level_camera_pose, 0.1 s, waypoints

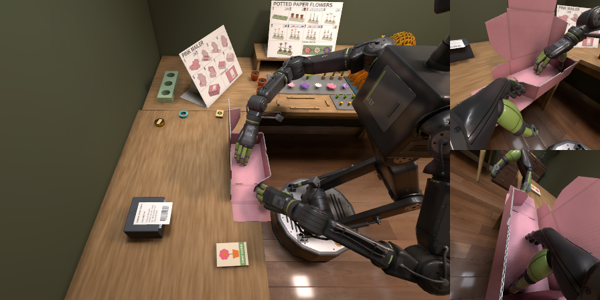R 121 739 588, -2 100 -2, -36 -3 -93, 96, tips 15 -14 123, 21 106 124, 5 104 124, -12 107 122, -27 101 104. L 204 708 385, 22 77 60, 94 0 -34, 79, tips 15 0 124, 21 -93 125, 4 -94 125, -13 -95 122, -28 -96 107. Base. Camera 1533, 2 77 63, 100 -2 0
R530685397498600498464497407096t500500500i500500500m500500500r500500500l500500500 L551677346522577560594500466079t500500500i500500500m500500500r500500500l500500500 B500500500

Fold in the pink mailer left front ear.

R531688398500600501464501407096t500502501m499503501r500501500l499503498 L550677354522577560594500465080t500501500i500499500m502500500l500501500
